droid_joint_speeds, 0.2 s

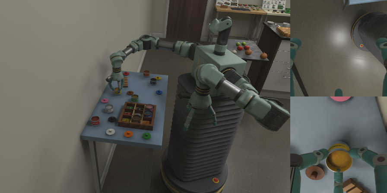R joints 92 44 -104 78 -114 94 -89, 571 -319 45, -1 0 -100, 9 -100 0, 44, tips 0 -29 145, 26 15 146, -26 15 145. L joints 129 72 -100 125 -113 133 -83, 329 353 265, 0 0 -100, 0 -100 0, 142, tips 0 82 147, 71 -41 147, -71 -41 147. Torso joints 329. Base. Camera 795 1010 908, -26 -78 -57, -96 29 4

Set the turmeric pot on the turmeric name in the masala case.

[0.22, -0.09, 0.00, 0.10, 0.02, 0.22, 0.07, 0.80, 0.000, -0.014, 0.009, 0.010, 0.005, 0.010, -0.014, 0.010, 0.014, 0.00, 0.00, 0.00, 0.00, 0.00, 0.00, 0.00, 0.00, 0.000, 0.000, 0.000, 0.000, 0.000, 0.000, 0.000, 0.000, 0.000, 0.000, 0.000, 0.000, 0.00]
